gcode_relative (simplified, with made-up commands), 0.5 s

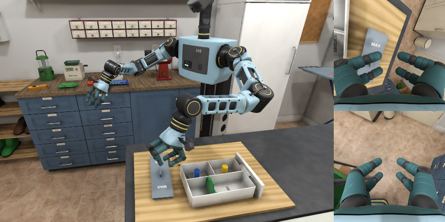R 642 -243 143, 64 -1 -77, -1 -100 0, 30, tips 19 -23 131, 19 23 131, -19 24 131, -19 -23 131. L 636 353 120, 49 -4 -87, 86 -16 49, 26, tips 19 21 109, 19 -21 109, -19 -21 109, -19 21 109. Base. Camera 938 747 571, -57 -69 -45, -77 64 0

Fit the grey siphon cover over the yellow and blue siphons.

T1 G91 G1 X-0.1 Y-0.4 Z0.0 A0.0 B0.0 C0.0 S29.7
T2 G91 G1 X-14.8 Y-23.3 Z-34.8 A31.4 B11.0 C-6.7 S26.2
